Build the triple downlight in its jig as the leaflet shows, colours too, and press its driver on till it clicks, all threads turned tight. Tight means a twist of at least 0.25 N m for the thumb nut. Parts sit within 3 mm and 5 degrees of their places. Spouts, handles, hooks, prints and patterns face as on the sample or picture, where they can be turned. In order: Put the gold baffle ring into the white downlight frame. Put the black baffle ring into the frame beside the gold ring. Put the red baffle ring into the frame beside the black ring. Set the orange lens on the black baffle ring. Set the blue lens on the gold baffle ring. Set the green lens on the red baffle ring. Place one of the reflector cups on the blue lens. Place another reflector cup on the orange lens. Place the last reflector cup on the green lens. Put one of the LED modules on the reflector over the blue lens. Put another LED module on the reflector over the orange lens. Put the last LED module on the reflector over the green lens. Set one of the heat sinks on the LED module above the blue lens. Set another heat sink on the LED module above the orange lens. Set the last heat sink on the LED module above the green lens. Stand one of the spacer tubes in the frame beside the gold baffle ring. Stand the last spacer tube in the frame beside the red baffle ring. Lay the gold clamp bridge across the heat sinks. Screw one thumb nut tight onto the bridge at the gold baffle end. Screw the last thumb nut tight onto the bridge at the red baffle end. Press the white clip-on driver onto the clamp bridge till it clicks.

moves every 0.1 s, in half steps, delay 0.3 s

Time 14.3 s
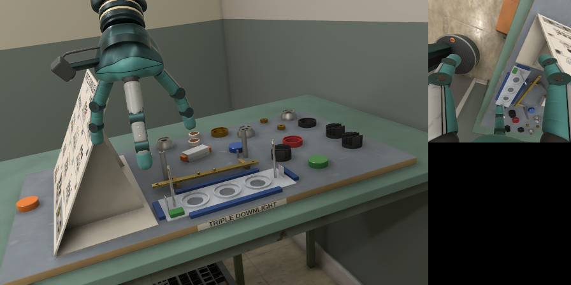C521 R470544377500600500481500598148t500416653i573542653m427542653e523477361

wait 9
R502502500
R507516497498504498500t500506500i495497500m505497500
R514536493499508496500t500512500i490494500m510494500
R523556491497514495500i490494500m510494500
R530570493495522493500t500509500i491495500m509495500
R540574505497530493500t500506500i491495500m509495500
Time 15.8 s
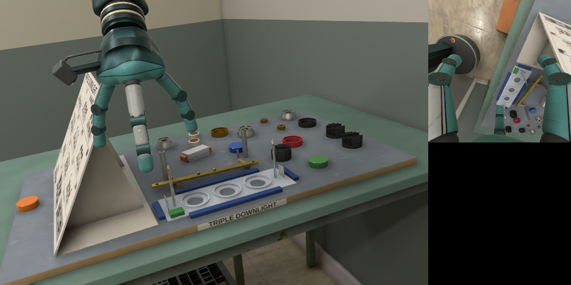C521 R471547377501600500484501599140t500422653i568539653m432539653e524480361

R547568517499534494500t500505500i491495500m509495500
R553556529501536496500t500505500i491495500m509495500
R549540536502538498500t500507500i491495500m509495500
R548530540502538498500t500508500i490494500m510495500
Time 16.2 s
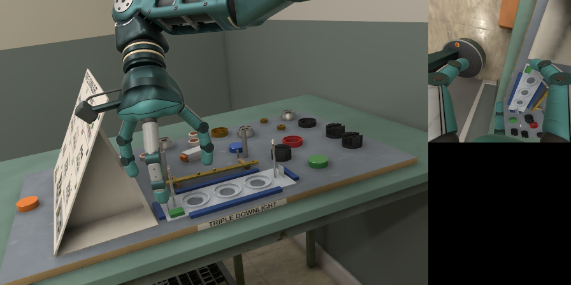C521 R479562377506600497504503600116t500432653i556533653m444533653e531496361

R546522539504538501500t500508500i490494500m510494500
R545516537506538501500t500508500i491495500m509495500
R545512535506538501500t500508500i496498500m504498500
R544506533505538503500t500508500i497498500m503498500
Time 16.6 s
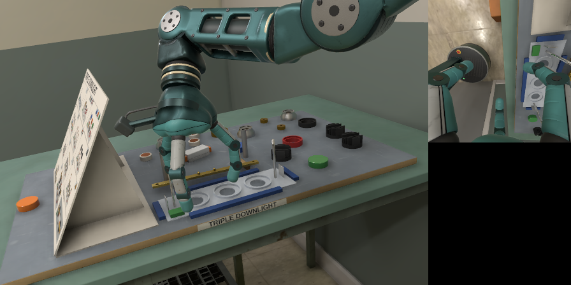C521 R489569385506600497531501595093t500440653i546526653m454526653e542508362

R543502528505538503500t500508500
R541498526505536503500t500502500i493496499m507496499
R539494527503536503500t500512498i482489495m519489495
R539490527503538503500t500502499i498499499m502499499
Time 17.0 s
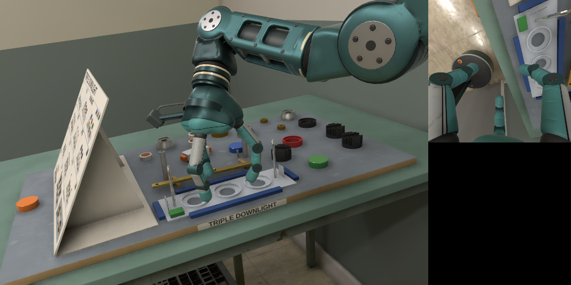C521 R499570392503600499556499583079t500450653i541524653m459524653e553518360

R537486527503538503500t500501500i505503501m495503501
R535482526504538501500
R533478528504538501500
R533476528503538503500
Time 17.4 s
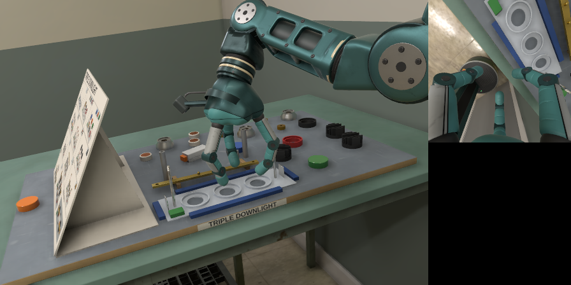C521 R506568398501600501576498565065t500455652i534520651m466519651e561523359

R532476530502538502500
R532476532500538502500
R530478531500538502500
R531480534500538500500
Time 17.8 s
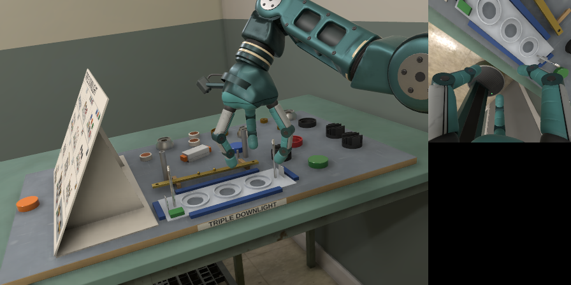C521 R513563404500600503591499541075t500453653i540523653m460523653e566526358

R533484534498538500500
R535486537498538500500
R535488537498536500500
R530488531498532500500
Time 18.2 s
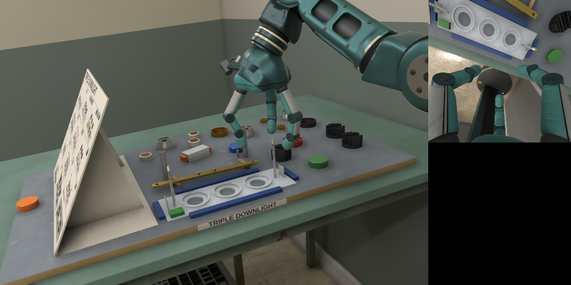C521 R520559411500600502599500514075t500453653i540523653m460523653e569526360

R523490524498526502500
R517494516500518500500
R510498510500510500500
R505498505500504500500
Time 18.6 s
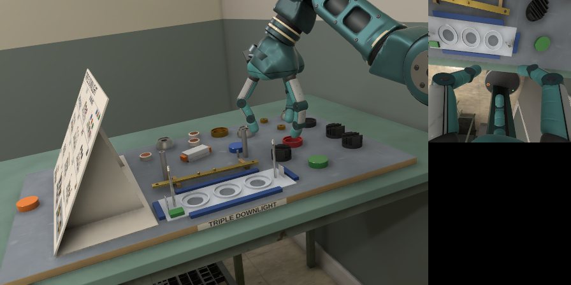C521 R526557417500600500600500491075t500453653i540523653m460523653e572526362

R502500502500502500500
hold
hold
B500500501
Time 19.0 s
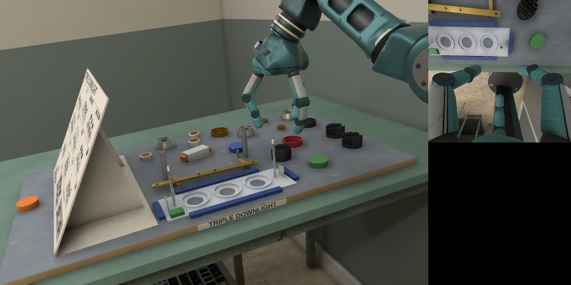C521 R528556419500600500599500486075t500453653i540523653m460523653e572526363

B500500511
B500500528
R498500500 B500500543
R497500497 B500500546
B500500535
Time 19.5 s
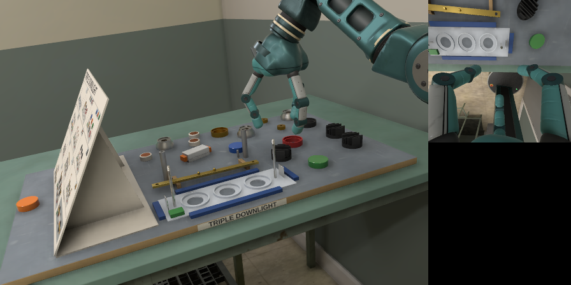C521 R526556418500600500599500488075t500453653i540523653m460523653e570526362

B501500516
R503498503 B506500502
B516500497
B527500498
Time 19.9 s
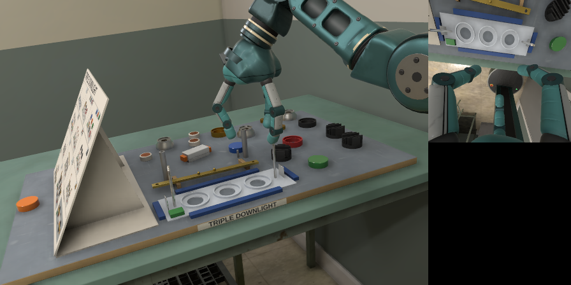C521 R512556408500600500600500499075t500453653i540523653m460523653e564526358

B538500499
B547500499
B556500499
B561500499
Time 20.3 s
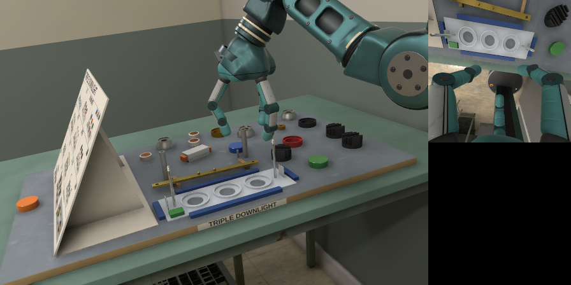C521 R511556415500600500600500499075t500453653i540523653m460523653e561526368

B566500499
B569500499
B570500499
B569500500
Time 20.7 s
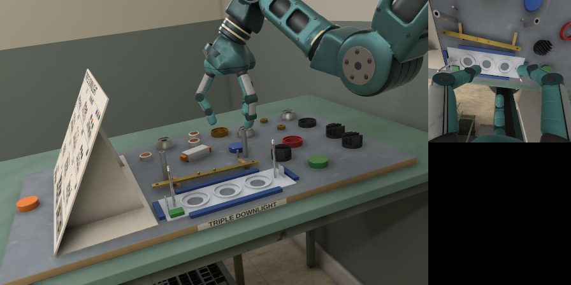C521 R503556439500600500600500498075t500453653i540523653m460523653e553526392

B566500500
B562500500
B555500499
B547500499
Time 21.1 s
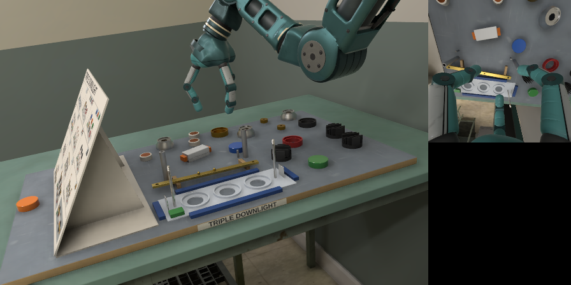C521 R494556467500600500600500498075t500453653i540523653m460523653e545526420

B538500499
R502498494 B529500500
B518500500
hold
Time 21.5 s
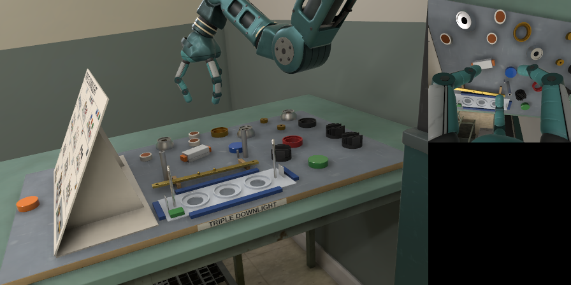C521 R488557488500600500600500498075t500453653i540523653m460523653e538526439

hold
hold
hold
hold
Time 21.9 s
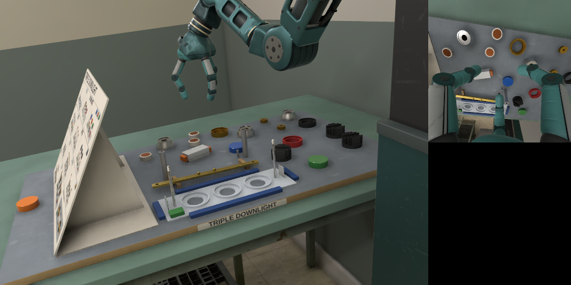C521 R486557495500600500600500498075t500453653i540523653m460523653e537526444

hold
hold
hold
hold
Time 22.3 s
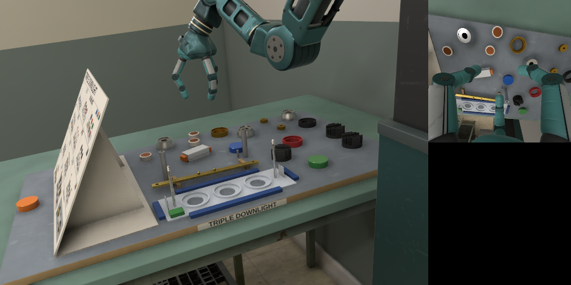C521 R486556494500600500600500498075t500453653i540523653m460523653e537526443

hold
R501500503
R506502517
R514502531
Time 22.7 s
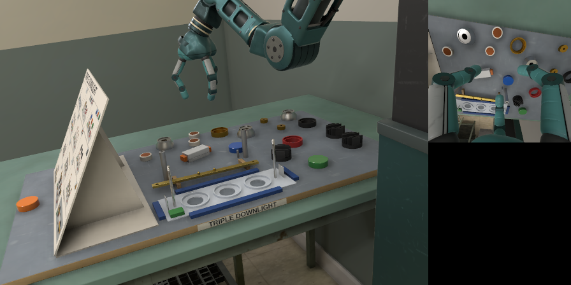C521 R486556494500600500600500498075t500453653i540523653m460523653e537526443

R522508546500498500500
R526522556
R526548556500496500500
R520568550
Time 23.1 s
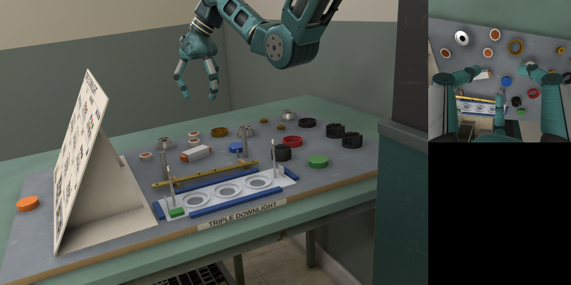C521 R488557498500600500600500498075t500453653i540523653m460523653e538524447

R514574533
R508566518502498501500
R502550505
R500534500
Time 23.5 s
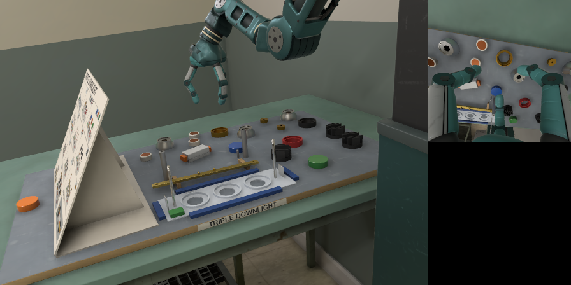C521 R493568509500600499600500500075t500453653i540523653m460523653e540521452

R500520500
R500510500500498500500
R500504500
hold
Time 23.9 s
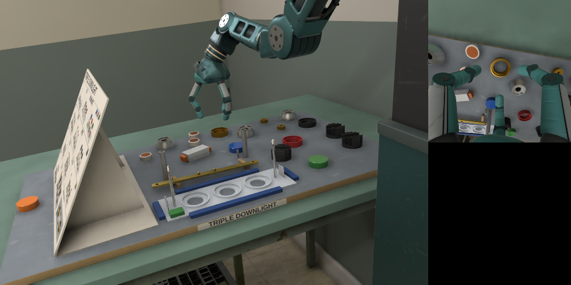C521 R493577510500600500600500501075t500453653i540523653m460523653e540522451

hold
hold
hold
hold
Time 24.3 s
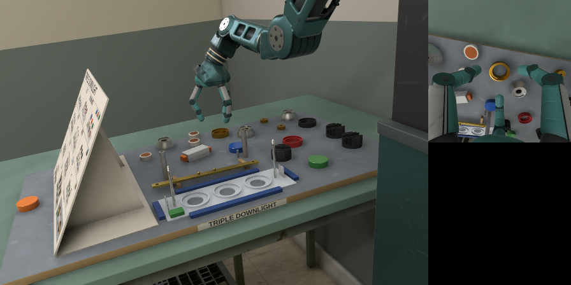C521 R493578510500600500600500502075t500453653i540523653m460523653e540522452

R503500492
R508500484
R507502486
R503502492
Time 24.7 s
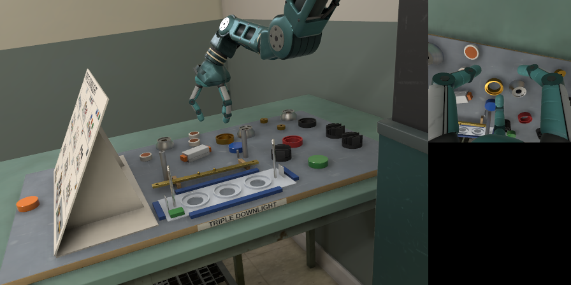C521 R493578510500600500600500502075t500453653i540523653m460523653e540522451

R501500498
hold
hold
hold
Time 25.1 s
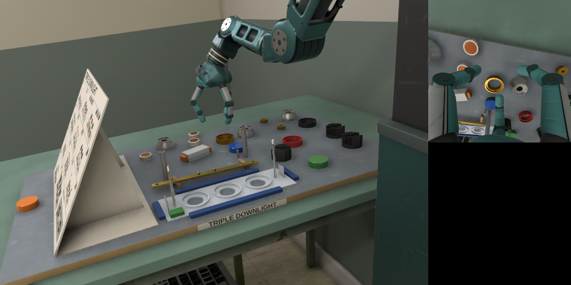C521 R494578508500600500600500502075t500453653i540523653m460523653e541524449

hold
R500500494500496500500
R502500488500490500500
R505502481500484500500
R506500477500480500500
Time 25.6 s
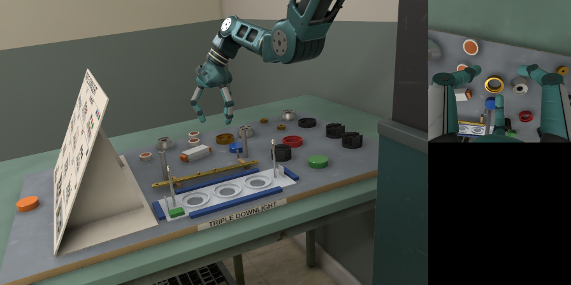C521 R495578508500600500600500502075t500453653i540523653m460523653e541524449

R508500471500474500500
R507500469500472500500
R506500470500474500500
R506500477500478500500
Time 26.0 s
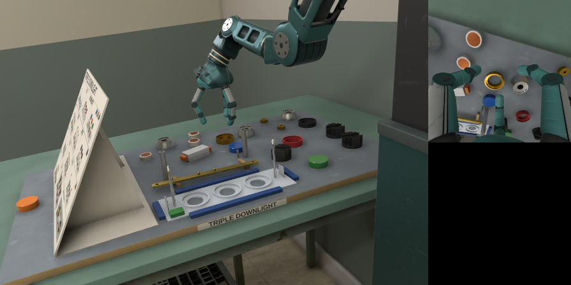C521 R495579503500600500599500515075t500453653i540523653m460523653e542526447

R504500482498484499500
R502500488498490499500
R503500492500494500500
hold
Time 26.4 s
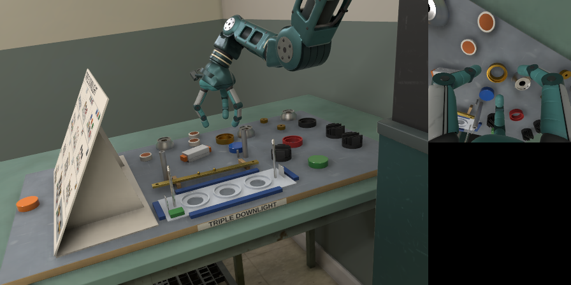C521 R497579498500600500595500532075t500453653i540523653m460523653e543527445

hold
R500500500
hold
hold
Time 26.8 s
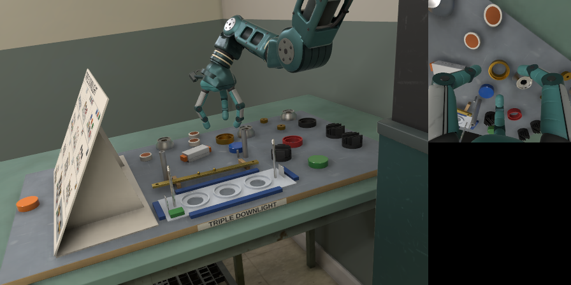C521 R497579496500600500593500536075t500453653i540523653m460523653e544528444

hold
R501520498500498500500t500505500i495497500m505497500
R499538497
R499548497t500505500
R500546500t500505500i495497500m505497500
R500534500t500505500i495497500m505497500
